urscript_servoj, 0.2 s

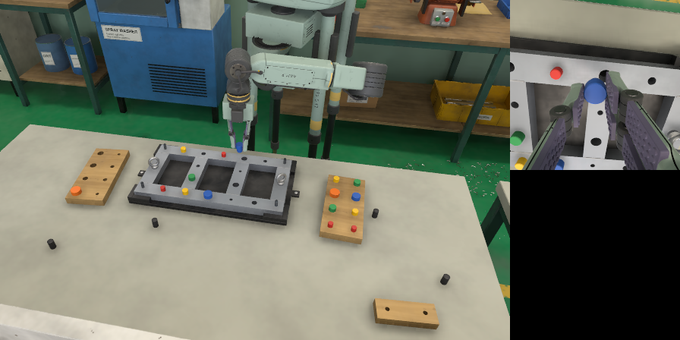R joints -80 103 65 136 64 97 97, 524 43 100, 1 0 -100, -39 92 -1, 22. Torso joints 572. Base. Camera 1337 519 806, -67 -35 -66, -47 88 1
servoj([-1.3897, 1.7925, 1.1427, 2.3658, 1.1125, 1.6921, 1.6860])
rq_move(208)
set_torso([0.572])
set_base([0.000, 0.000, 0.0000])

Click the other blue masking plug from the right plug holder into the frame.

servoj([-1.4333, 1.7775, 1.1491, 2.3826, 1.1233, 1.6981, 1.7186])
rq_move(254)
